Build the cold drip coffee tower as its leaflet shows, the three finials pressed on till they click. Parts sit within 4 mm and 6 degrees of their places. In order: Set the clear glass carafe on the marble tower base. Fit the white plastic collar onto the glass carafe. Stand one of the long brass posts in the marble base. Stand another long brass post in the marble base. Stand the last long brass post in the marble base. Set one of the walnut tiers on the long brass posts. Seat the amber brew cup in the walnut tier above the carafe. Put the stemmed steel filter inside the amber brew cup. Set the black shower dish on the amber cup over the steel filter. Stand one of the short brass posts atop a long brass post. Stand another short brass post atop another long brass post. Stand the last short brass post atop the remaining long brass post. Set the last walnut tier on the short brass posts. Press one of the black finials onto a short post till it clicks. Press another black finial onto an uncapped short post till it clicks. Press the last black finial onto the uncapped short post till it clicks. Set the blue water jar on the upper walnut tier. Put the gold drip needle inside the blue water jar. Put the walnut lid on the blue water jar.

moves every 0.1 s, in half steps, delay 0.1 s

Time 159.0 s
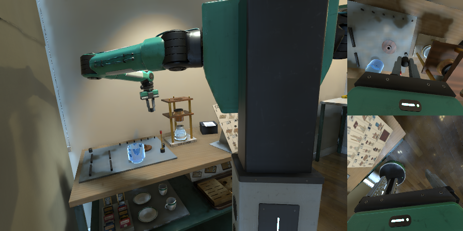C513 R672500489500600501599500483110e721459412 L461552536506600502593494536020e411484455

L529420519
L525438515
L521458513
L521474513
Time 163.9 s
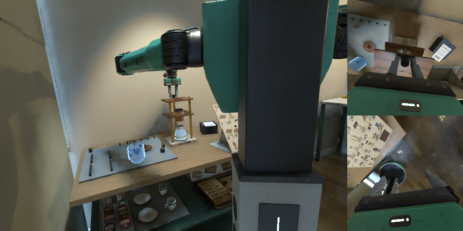C513 R672500489500600501599500484110e721459411 L497538563500600500593500536033e438483490

L497496497
L497478497
L500456497500500500503e503480503
L499440496500502500500e503474503
Re500504506 L495436491500508500500e501476499
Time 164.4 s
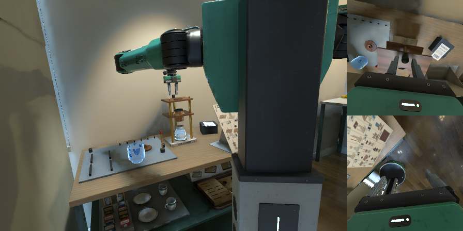C513 R672500489500600501599500484110e721459411 L497532563500600500593500536036e438481489

L488456487500516497500e492488494
Re498502504 L482484481499522496500e486498488
L478500477499530496500
L474508472499534499500
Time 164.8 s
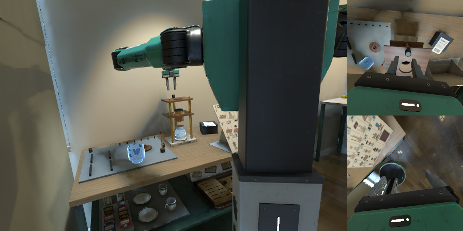C513 R672501489500600501599500483110e722459411 L494526560502600500597498523036e435477487

L475504471500538497500
L474508469499538496500
L474506469499538496500
L475508471499536496500
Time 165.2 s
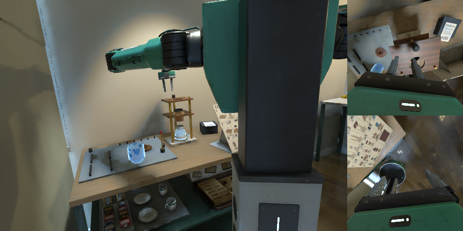C513 R672500489500600501599500484110e721459411 L489527554505600498600495496036e429479482

L475508471500536494500
L473508471500538494500
L474506469502538496500
L475506471502536496500
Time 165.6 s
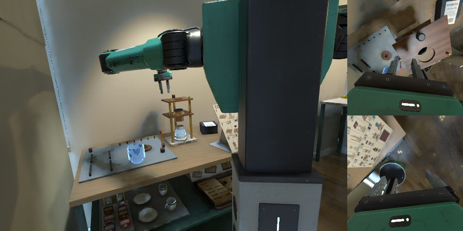C513 R672500489500600501599500483110e721459411 L483529548508600497594492468036e424480476

L475506471502536496500
L475508471500538494500e481500474
L475508471500538494500e481496474
L474506472502536496500
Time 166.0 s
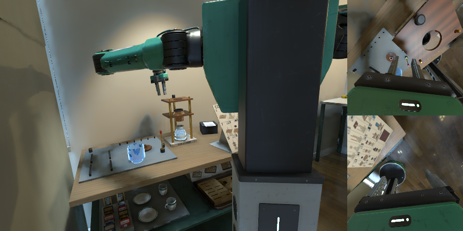C513 R672500489500600501599500483110e721459411 L478531542510599496582489443036e419481469

L475506471502536496500
L475506471503534494500
L478510474503530494500
L481518477502528496500
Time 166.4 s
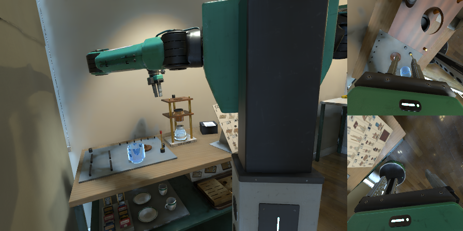C513 R672500489500600501599500484110e721459412 L473533537513599495564488424036e415481462

L481536477502528496500
L480554475502530496500
L477566472503534494500
L475574471504536493500
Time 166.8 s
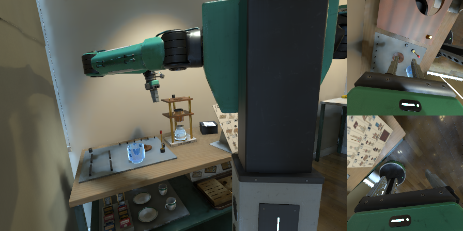C513 R672500489500600501599500483110e721459412 L468542532515599493545487412036e412483457

L474576469504536493500
L475578471504536493500
L480586472506536495500
L490596474504534496500
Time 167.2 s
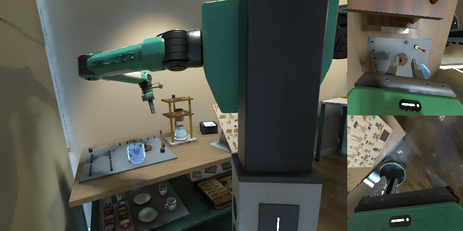C513 R672500489500600501599500484110e721459412 L463559527518598492519488403036e410485451

L505602479504526496500e507516513
L519606485503518497500e515520530
L530602491501510499500
L538596494
